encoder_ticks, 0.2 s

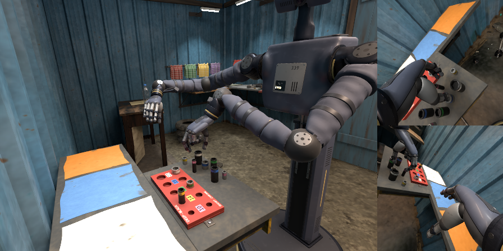R joints 24 70 -19 84 121 -64 -65, 527 -407 952, 20 28 -94, 53 77 34, 96, tips 15 -12 123, 21 106 124, 4 106 125, -13 107 122, -28 104 102. L joints 50 -1 -68 99 17 -94 56, 467 -136 887, 0 0 -100, -94 34 0, 44, tips 15 -17 124, 24 -76 126, 7 -77 126, -10 -40 66, -22 -39 59. Torso joints 680. Base. Camera 850 501 1207, -46 -84 -29, -87 50 -5
2326,2850,1831,3003,3428,1322,1306,96,15,-12,123,21,106,124,4,106,125,-13,107,122,-28,104,102,2615,2037,1270,3175,2247,981,2683,44,15,-17,124,24,-76,126,7,-77,126,-10,-40,66,-22,-39,59,680,0,0,2048

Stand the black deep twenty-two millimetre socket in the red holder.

2327,2849,1831,3002,3427,1322,1306,96,15,-12,123,21,106,124,4,106,125,-13,107,122,-28,104,102,2630,2020,1217,3160,2251,991,2736,45,15,-17,124,24,-77,126,7,-77,125,-10,-41,66,-21,-39,59,681,0,0,2048
